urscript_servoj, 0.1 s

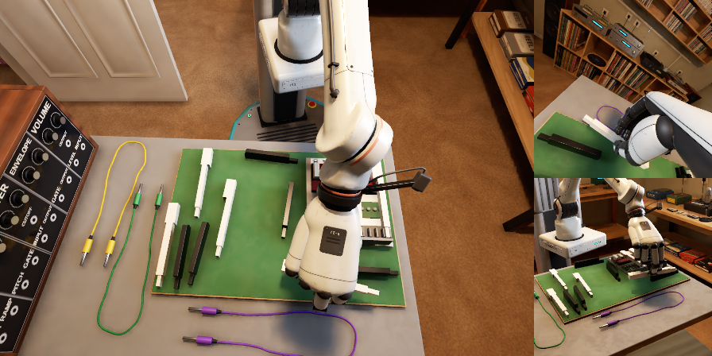R joints 10 32 81 -28 36 19, 805 -141 943, 3 -1 -100, 91 -42 3, 8, tips 22 52 176, 34 81 178, 9 80 178, -14 58 81, -31 59 73. Torso joints 455. Camera 894 -259 1545, -47 7 -88, 20 98 -3
servoj([0.1673, 0.5599, 1.4084, -0.4802, 0.6224, 0.3291])
rq_move(241)
set_thumb([0.022, 0.052, 0.176])
set_index([0.034, 0.081, 0.178])
set_middle([0.009, 0.080, 0.178])
set_ring([-0.014, 0.058, 0.081])
set_little([-0.031, 0.059, 0.073])
set_torso([0.455])

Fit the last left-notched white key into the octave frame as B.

servoj([0.1135, 0.4881, 1.4812, -0.7498, 0.7614, 0.6975])
rq_move(255)
set_thumb([0.023, 0.066, 0.172])
set_index([0.033, 0.074, 0.175])
set_middle([0.009, 0.073, 0.175])
set_ring([-0.014, 0.060, 0.080])
set_little([-0.031, 0.059, 0.072])
